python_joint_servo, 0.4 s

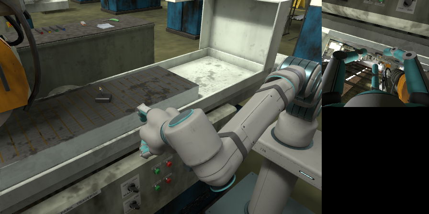R joints -6 46 3 51 -51 104 31, 669 -183 1157, -26 -79 -56, 92 -38 11, 55, tips 0 -37 179, 33 19 179, -32 19 179. Camera 998 258 1584, -54 -65 -54, -77 64 0
arm.servo_j([-0.113, 0.800, 0.053, 0.898, -0.888, 1.817, 0.537])
arm.gripper.move(0.055)
arm.move_thumb(0.000, -0.037, 0.179)
arm.move_index(0.033, 0.019, 0.179)
arm.move_middle(-0.032, 0.019, 0.179)

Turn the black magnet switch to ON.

arm.servo_j([-0.183, 0.846, 0.108, 0.963, -1.001, 1.814, 0.419])
arm.move_index(0.032, 0.019, 0.179)
arm.move_middle(-0.033, 0.018, 0.179)
